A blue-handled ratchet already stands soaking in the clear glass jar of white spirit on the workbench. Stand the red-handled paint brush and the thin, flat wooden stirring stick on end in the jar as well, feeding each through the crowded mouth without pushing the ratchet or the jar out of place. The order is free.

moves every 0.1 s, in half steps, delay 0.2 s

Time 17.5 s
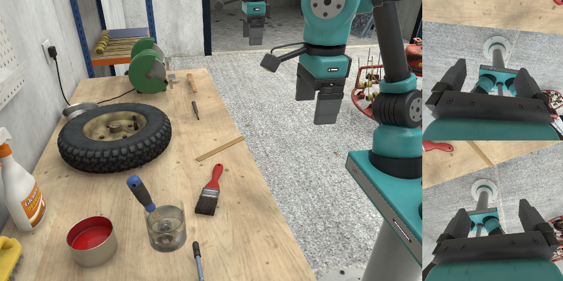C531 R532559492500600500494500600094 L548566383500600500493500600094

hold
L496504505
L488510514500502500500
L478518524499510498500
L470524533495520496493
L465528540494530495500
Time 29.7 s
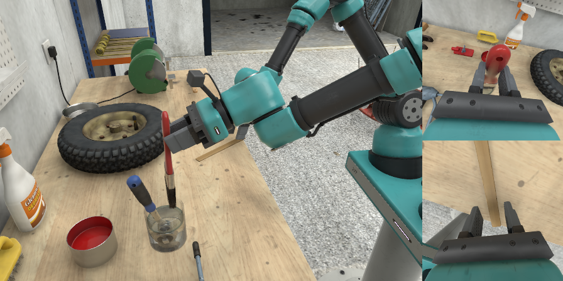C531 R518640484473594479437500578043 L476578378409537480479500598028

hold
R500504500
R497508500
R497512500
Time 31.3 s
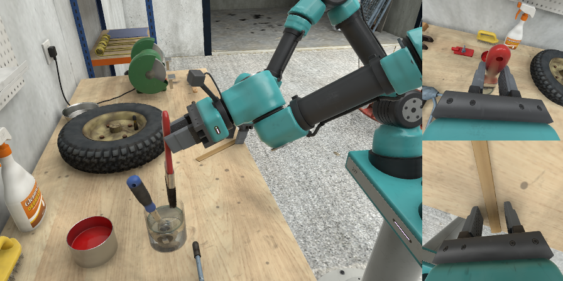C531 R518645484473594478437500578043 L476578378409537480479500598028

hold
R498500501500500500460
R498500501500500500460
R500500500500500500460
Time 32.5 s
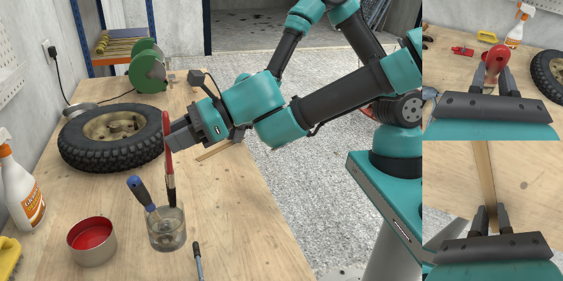C531 R518645484473594478437500578021 L476578378409537480479500598028

L502552499
L500558500
L500562500
L500562500
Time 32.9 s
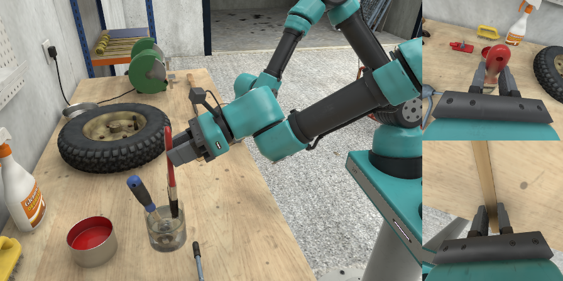C531 R518645484473594478437500578021 L477588378409537481479500598028

L499558498
L500546500
L501530502
L502514499
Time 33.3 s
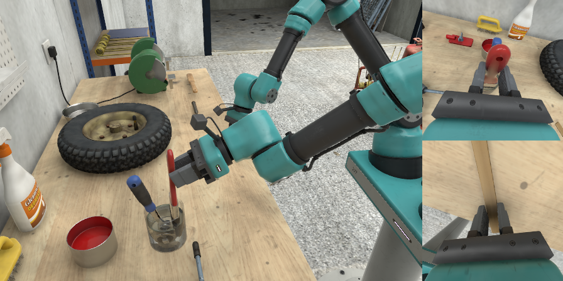C531 R518645484473594478437500578021 L476601378409537481479500598028

hold
hold
hold
L500502500
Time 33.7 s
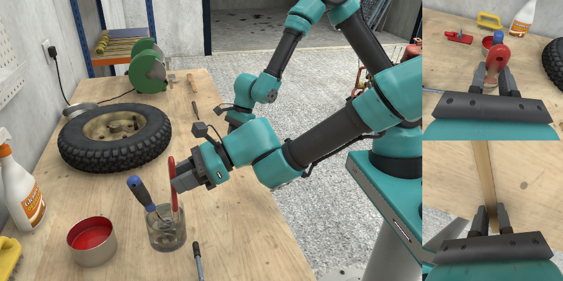C531 R518645484473594478437500578021 L477604378409537481479500598028

L503504500500498503500
L507508502499498506500
L507508502499500506500
L504510502501500504500
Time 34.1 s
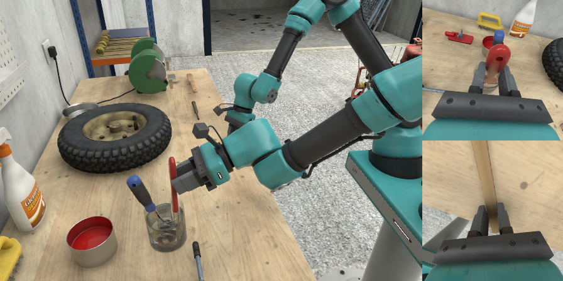C531 R518645484473594478437500578021 L477604378409535480478500598028

L501510502
L501510502
L500500500
hold
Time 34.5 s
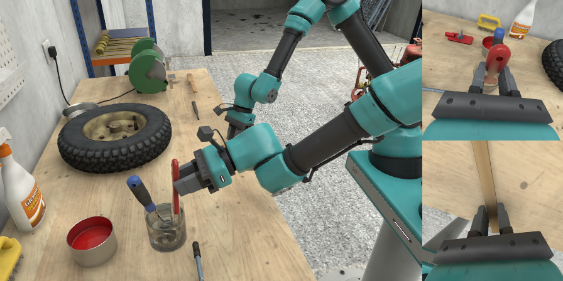C531 R518645484473594478437500578021 L478606378408533479478499598028

hold
hold
hold
hold
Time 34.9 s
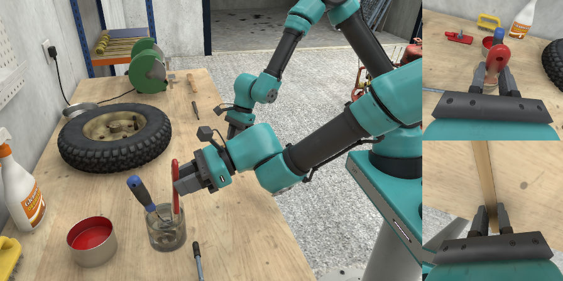C531 R518645484473594478437500578021 L478606378408533480478499598028

L501500502500500500524
hold
hold
hold
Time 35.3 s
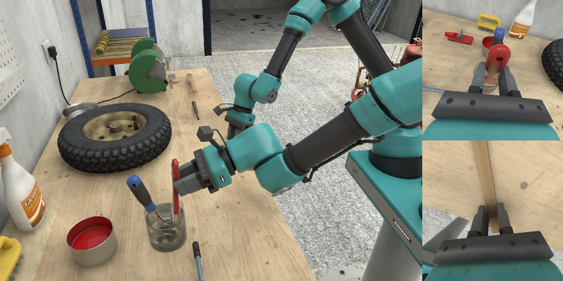C531 R518645484473594478437500578021 L478606378408533480478499598033

hold
hold
R500496500 L503500500
R500484500 L513498500
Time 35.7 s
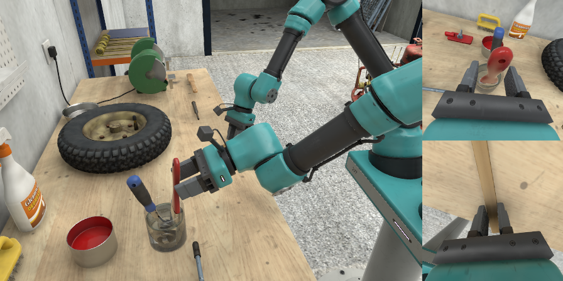C531 R518645484473594478437500578021 L478606378408533480478499598052

R501468494498504497500 L529494505
R508450484494510489500 L549488511
R512438473491516482500 L567480515500500500503
R513438465487520477500 L578468516
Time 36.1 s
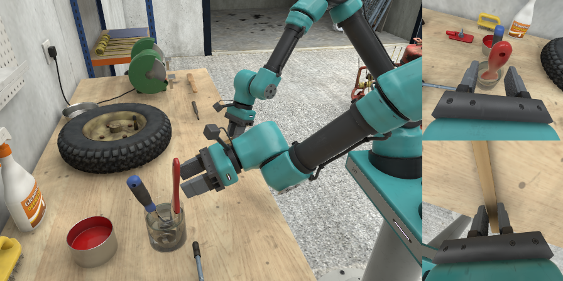C531 R518640483474594477439503579021 L482605379408533480478499598052

R512438460486524475500 L581460516
R510440457486524475500 L571456514
R508440454485524474500 L556460510
R504440452485524474500 L533472507
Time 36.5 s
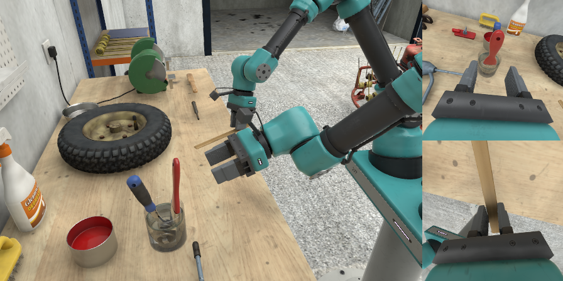C531 R521626476486595472454519587021 L499597383408533480478499598055

R498440448485524477500 L518484504
R494442446485524477500
R493444448486524475500
R490446447486524475500
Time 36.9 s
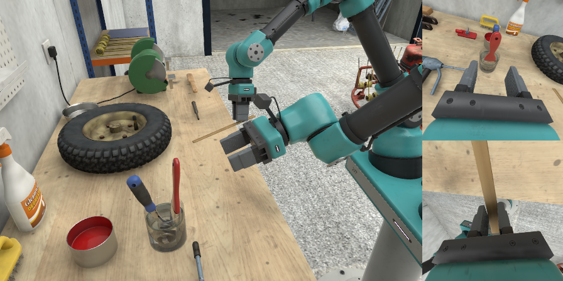C531 R522613464498593463476536590021 L506592384408533480478499598055

R487448444486524475500 L500500500
R485450444485524474500
R482450443483524475500
R479452443485524477500
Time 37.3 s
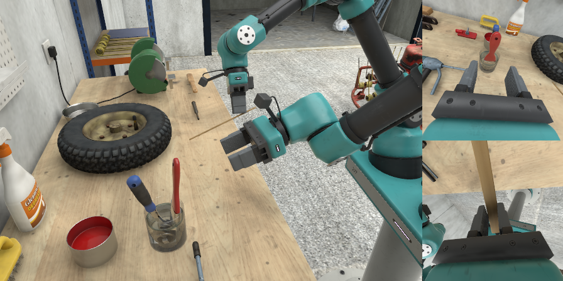C531 R519601452508588453501547588021 L506592384408533480478499598055

R476456443485524477500
R473458442485524474500
R471460446486524475500
R469462446485524477500
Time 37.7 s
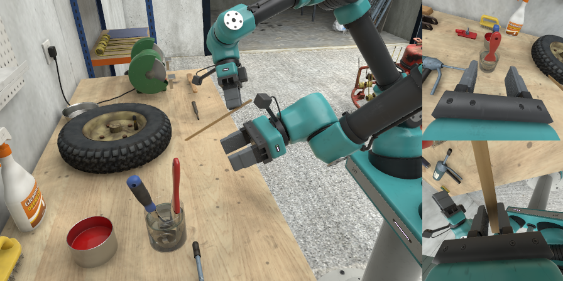C531 R515591440514580441527554580021 L506592384408533480478499598055

R467464447485524477500
R465466448485526477500
R463468448486526475500
R462472454486524475500
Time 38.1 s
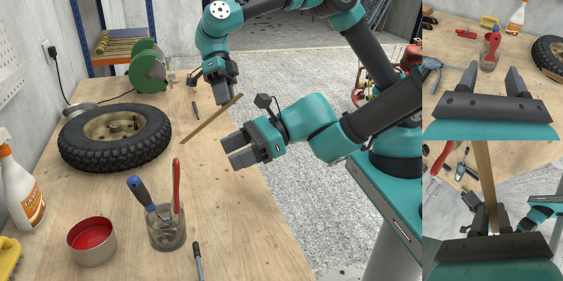C531 R508582428516570431551554567021 L506592384408533480478499598055

R459474453483524475500
R459476456485524477500
R457478457485526477500
R457480460485526477500
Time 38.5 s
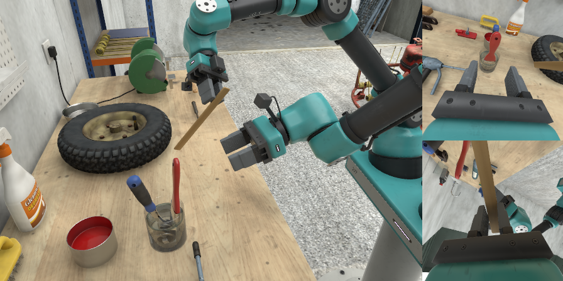C531 R499576417515559421572549550021 L506592384408533480478499598055

R456484463486524475500
R455488464486524475500
R454490467485526477500
R456492468485526477500
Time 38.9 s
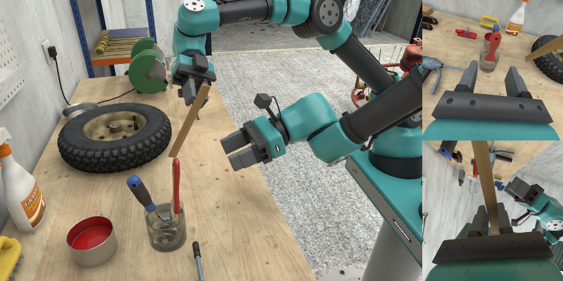C531 R490572408510548413588537530021 L506592384408533480478499598055

R455494471485524477500
R457498473485524477500
R455502474486526475500
R456504476486524475500
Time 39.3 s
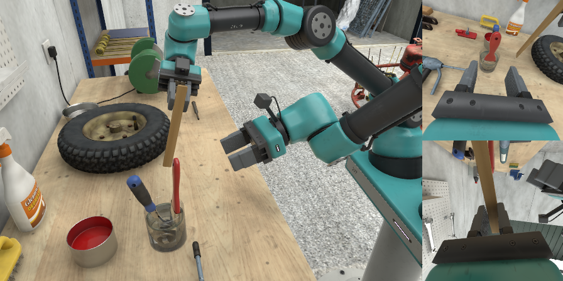C531 R479570401499536407598520507021 L506592384408533480478499598055

R458510472486522478500
R464516460488520481500
R474518452493514488500
R484516459495506494500
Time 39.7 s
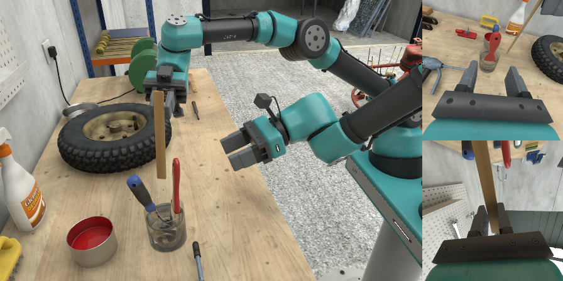C531 R471572395490528405599504491021 L506592384408533480478499598055

R493512475
R499506488
hold
hold
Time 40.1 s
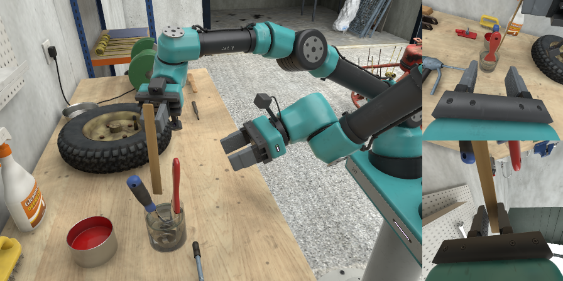C531 R468575387487526404599499486021 L506592384408533480478499598055

R502508499503502500500
R504520495
R502534496
R502548499
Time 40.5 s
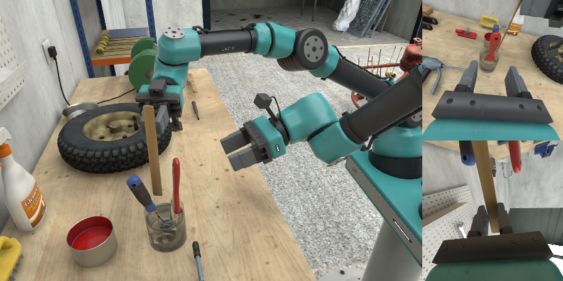C531 R468576387486527405599500486021 L506592384408533480478499598055

R500560500
R500568500
R500568500
R500562500
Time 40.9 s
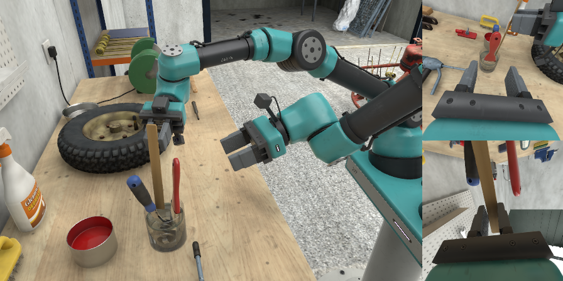C531 R468589387486527405599500486021 L506592384408533480478499598055

R500544500
R501526502
R500512500
R500504500
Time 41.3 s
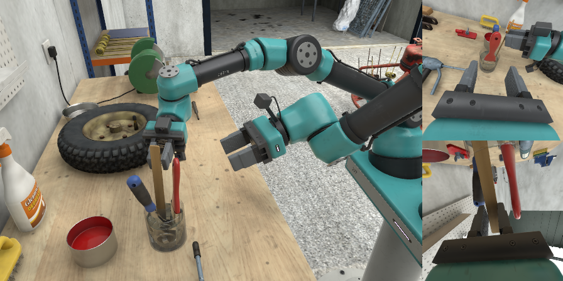C531 R468599387486527405599500485021 L506592384408533480478499598055

hold
hold
hold
R500504500
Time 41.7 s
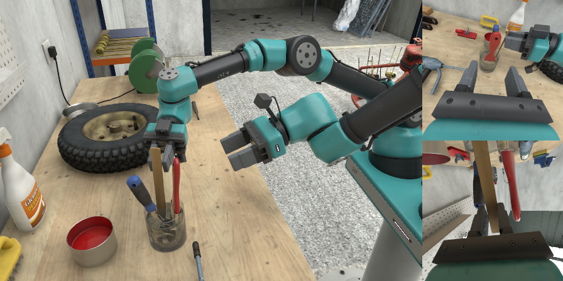C531 R468600387486527405599500485021 L506592384408533480478499598055

R498510501
R497512500499500498500
R499512498
R500512500
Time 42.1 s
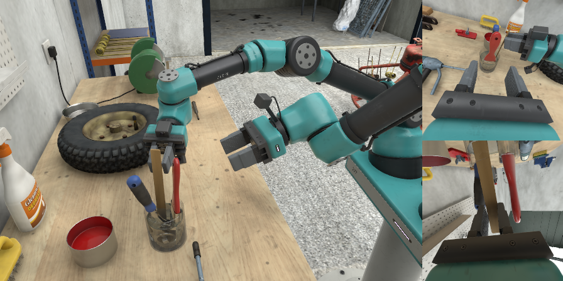C531 R468602387486527405599500486021 L506592384408533480478499598055

R501512502
R500512500
R500510500
R500500500
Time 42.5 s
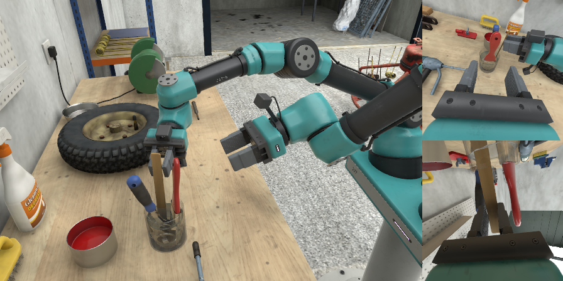C531 R468604387486526405599499486021 L506592384408533480478499598055

hold
hold
hold
hold
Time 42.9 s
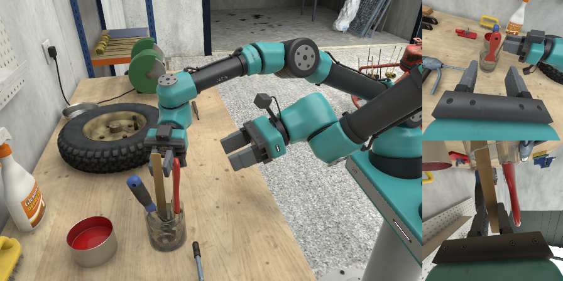C531 R468604387486527405599499486021 L506592384408533480478499598055

hold
R500500500500500500513
hold
hold
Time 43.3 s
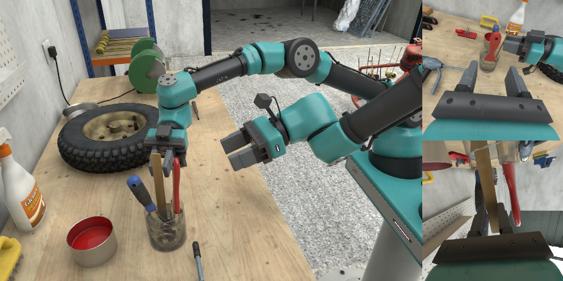C531 R468604387486527405599499486021 L506592384408533480478499598055

hold
hold
R500498507
R502496519
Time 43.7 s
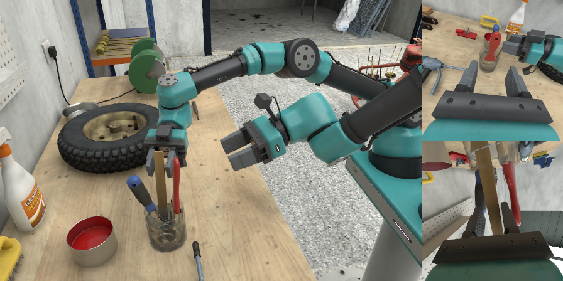C531 R468604387486527405599499486034 L506592384408533480478499598055

R506490541
R509482561500500500512
R511466577
R512454581502500499521
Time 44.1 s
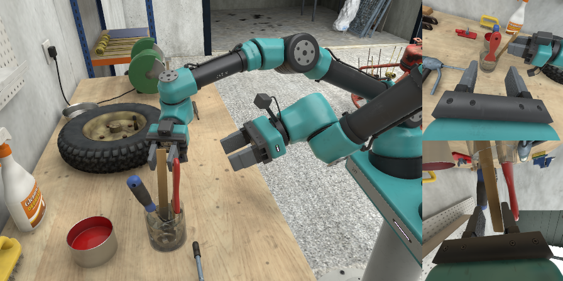C531 R469602393486527405599499485034 L506592384408533480478499598055

R512446574
R510444566
R507456545
R503470528
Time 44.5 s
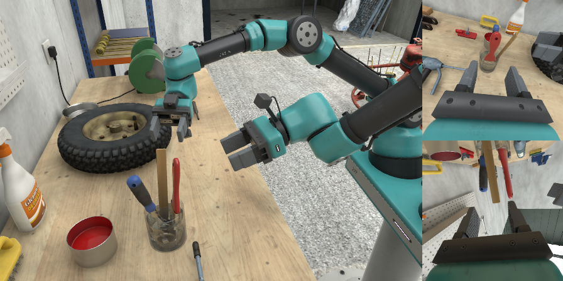C531 R471592410486527405599499485056 L506592384408533480478499598055

R501486512
hold
hold
hold
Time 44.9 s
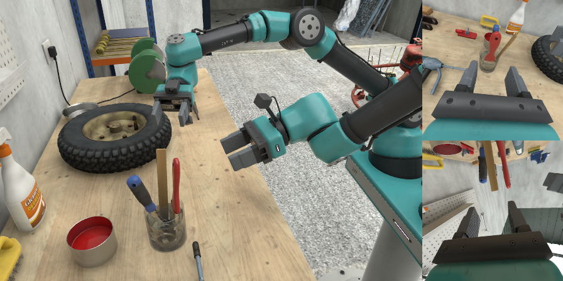C531 R472586415486527405599499485056 L506592384408533480478499598055

hold
hold
hold
hold
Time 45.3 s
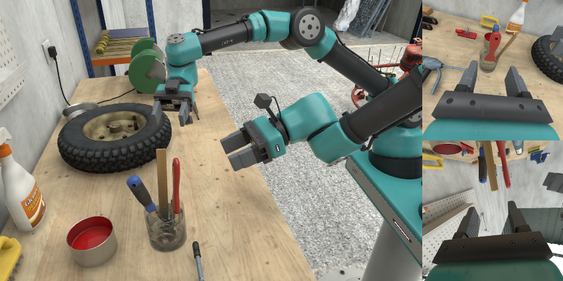C531 R472586415486527405599499485056 L506592384408533480478499598055

hold
hold
hold
hold
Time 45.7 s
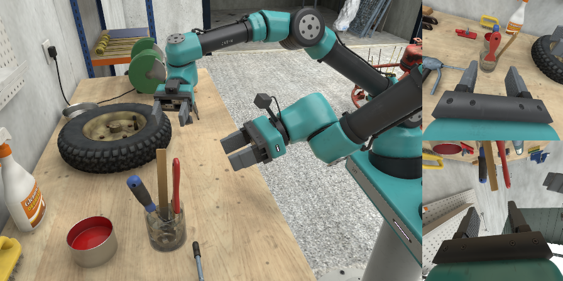C531 R472586415486527405599499485056 L506592384408533480478499598055

hold
hold
hold
hold
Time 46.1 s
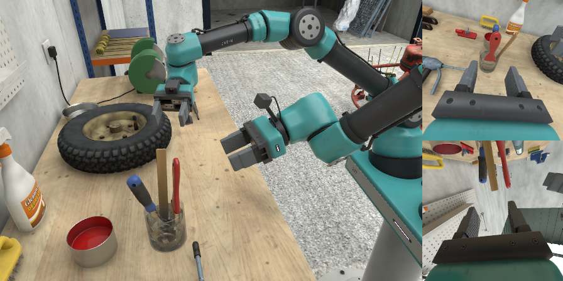C531 R472586415486527405599499485056 L506592384408533480478499598055

hold
hold
hold
hold
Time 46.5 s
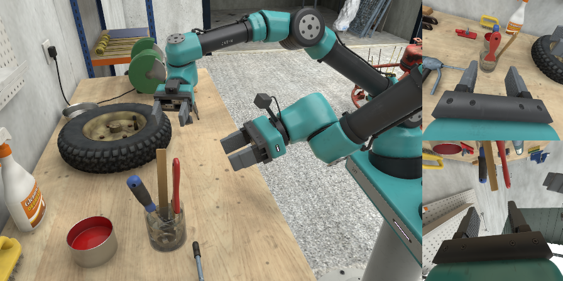C531 R472586415486527405599499485056 L506592384408533480478499598055

hold
hold
hold
hold
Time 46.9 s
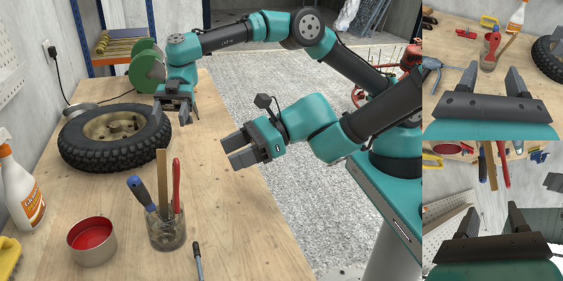C531 R472586415486527405599499485056 L506592384408533480478499598055

done
